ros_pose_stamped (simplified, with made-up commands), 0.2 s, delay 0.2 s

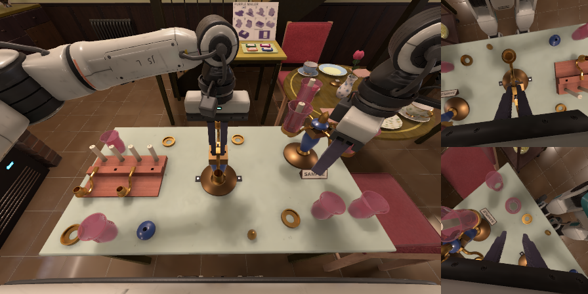R 370 -254 227, 0 0 -100, -71 71 0, 45. L 426 7 207, -4 0 -100, -1 100 0, 13. Base. Head 0 50. Camera 147 0 552, 64 0 -77, 0 -100 0
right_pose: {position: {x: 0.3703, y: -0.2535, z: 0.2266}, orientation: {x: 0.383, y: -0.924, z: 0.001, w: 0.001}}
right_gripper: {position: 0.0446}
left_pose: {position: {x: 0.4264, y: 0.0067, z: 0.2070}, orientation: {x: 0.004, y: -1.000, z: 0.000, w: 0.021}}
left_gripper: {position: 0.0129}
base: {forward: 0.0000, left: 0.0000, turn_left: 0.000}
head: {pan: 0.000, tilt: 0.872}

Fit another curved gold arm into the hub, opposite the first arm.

right_pose: {position: {x: 0.3702, y: -0.2534, z: 0.2266}, orientation: {x: 0.383, y: -0.924, z: 0.001, w: 0.002}}
left_pose: {position: {x: 0.4261, y: 0.0066, z: 0.1967}, orientation: {x: 0.004, y: -1.000, z: 0.000, w: 0.021}}
left_gripper: {position: 0.0000}
